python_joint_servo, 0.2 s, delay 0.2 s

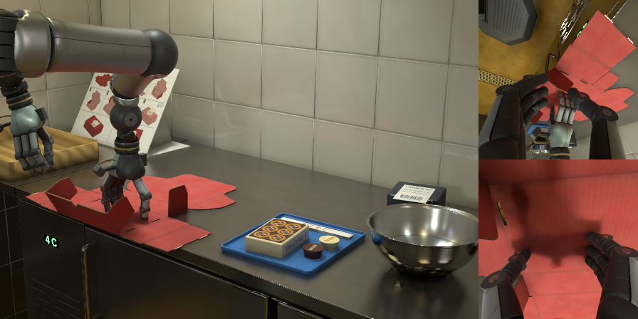R joints 83 10 -109 77 -68 -2 67, 537 -27 19, 0 1 -100, -1 100 1, 90, tips 0 -55 144, 23 52 146, 0 53 146, -23 53 146. L joints 94 53 -109 131 -60 -15 9, 425 153 128, 18 -25 -95, 89 45 5, 31, tips 0 25 145, 23 -24 146, 0 -24 147, -23 -24 147. Torso joints 821. Base. Camera -558 -1325 632, 73 63 -28, 65 -76 0
right.servo_j([1.450, 0.167, -1.906, 1.340, -1.187, -0.032, 1.177])
right.gripper.move(0.090)
right.move_thumb(0.000, -0.055, 0.144)
right.move_index(0.023, 0.052, 0.146)
right.move_middle(0.000, 0.053, 0.146)
right.move_ring(-0.023, 0.053, 0.146)
left.servo_j([1.643, 0.927, -1.897, 2.290, -1.043, -0.255, 0.165])
left.gripper.move(0.031)
left.move_thumb(0.000, 0.025, 0.145)
left.move_index(0.023, -0.024, 0.146)
left.move_middle(0.000, -0.024, 0.147)
left.move_ring(-0.023, -0.024, 0.147)
torso.move(0.821)
base.move(0.000, 0.000, 0.000)

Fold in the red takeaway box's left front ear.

right.servo_j([1.437, 0.150, -1.921, 1.314, -1.187, -0.036, 1.174])
right.gripper.move(0.088)
right.move_thumb(0.000, -0.054, 0.145)
right.move_index(0.023, 0.052, 0.147)
right.move_middle(0.000, 0.052, 0.147)
right.move_ring(-0.023, 0.051, 0.147)
left.servo_j([1.601, 1.174, -1.874, 2.301, -0.936, -0.182, 0.193])
left.gripper.move(0.041)
left.move_thumb(0.000, 0.032, 0.145)
left.move_index(0.023, -0.031, 0.146)
left.move_middle(0.000, -0.030, 0.147)
left.move_ring(-0.023, -0.030, 0.147)
torso.move(0.820)
